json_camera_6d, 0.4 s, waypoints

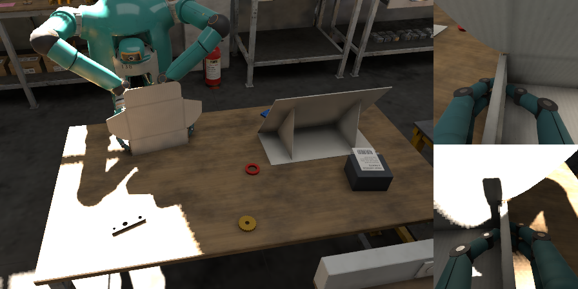R -334 6 1316, 17 98 -12, -95 13 -28, 5, tips 0 -16 144, 12 7 147, -12 6 147. L -128 -41 1373, 34 94 -10, -92 30 -26, 6, tips 0 8 142, 12 -15 147, -12 -15 146. Base. Camera 902, 0 -75 -66
{"right": {"position": [-0.334, 0.006, 1.316], "rotation": [0.257, -0.160, -0.953, -0.951, 0.132, -0.279], "gripper": 0.005, "thumb": [0.000, -0.016, 0.144], "index": [0.012, 0.007, 0.147], "middle": [-0.012, 0.006, 0.147]}, "left": {"position": [-0.128, -0.041, 1.373], "rotation": [0.213, -0.182, -0.960, -0.917, 0.301, -0.261], "gripper": 0.006, "thumb": [0.000, 0.008, 0.142], "index": [0.012, -0.015, 0.147], "middle": [-0.012, -0.015, 0.146]}, "base": [0.000, 0.000, 0.000]}

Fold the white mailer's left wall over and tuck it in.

{"right": {"position": [-0.334, 0.011, 1.318], "rotation": [0.254, -0.179, -0.950, -0.952, 0.130, -0.279], "gripper": 0.004, "thumb": [0.000, -0.016, 0.144], "index": [0.012, 0.007, 0.147], "middle": [-0.012, 0.006, 0.147]}, "left": {"position": [-0.126, -0.039, 1.373], "rotation": [0.213, -0.189, -0.959, -0.920, 0.291, -0.262], "gripper": 0.003, "thumb": [0.000, 0.008, 0.142], "index": [0.012, -0.014, 0.146], "middle": [-0.012, -0.014, 0.146]}, "base": [0.000, 0.000, 0.001]}
